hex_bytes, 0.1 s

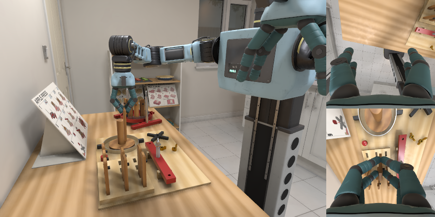R -144 208 708, -1 100 -1, 97 2 24, 0, tips 19 -6 130, 19 7 130, -19 11 131, -19 -12 131. L 195 45 325, 0 100 0, -51 0 86, 112, tips 19 66 131, 19 -66 131, -19 -66 131, -19 66 131. Base. Camera 1212, 0 28 96, 100 0 0

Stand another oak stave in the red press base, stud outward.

92E856743806800873FFF800800800800800800800800800800800800800800800800800800000800800800800800800800800800800800800800800800
